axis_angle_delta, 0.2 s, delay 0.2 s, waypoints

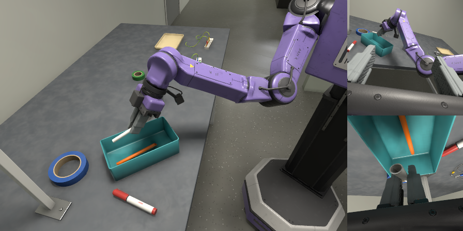R 681 -387 115, 56 -13 -82, 23 97 0, 13. L 386 92 323, 30 -95 -7, -94 -31 15, 94. Camera 855 31 566, -44 -57 -69, -76 65 -6

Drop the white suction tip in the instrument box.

right position: 0.0 0.0 -4.0; rotation: -0.60 0.18 0.78 1.2; gripper: 0.7
left position: 0.0 0.0 0.0
